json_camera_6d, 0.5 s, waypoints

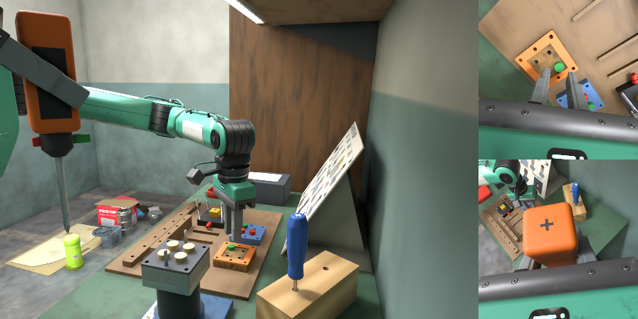R -173 -67 316, 63 49 60, 59 20 -78, 42. L -14 157 684, -1 97 25, -46 -22 86, 24. Base. Camera 387, 1 -97 -24
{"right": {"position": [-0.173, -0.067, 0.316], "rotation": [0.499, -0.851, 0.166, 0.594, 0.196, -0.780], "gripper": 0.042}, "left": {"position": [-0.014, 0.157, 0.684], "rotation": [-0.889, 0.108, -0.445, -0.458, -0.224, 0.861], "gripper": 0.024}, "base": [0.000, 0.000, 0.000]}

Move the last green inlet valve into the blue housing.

{"right": {"position": [-0.173, -0.068, 0.316], "rotation": [0.499, -0.851, 0.166, 0.594, 0.196, -0.780], "gripper": 0.032}, "left": {"position": [-0.014, 0.182, 0.690], "rotation": [-0.885, 0.118, -0.450, -0.465, -0.224, 0.856], "gripper": 0.024}, "base": [0.000, 0.000, 0.000]}
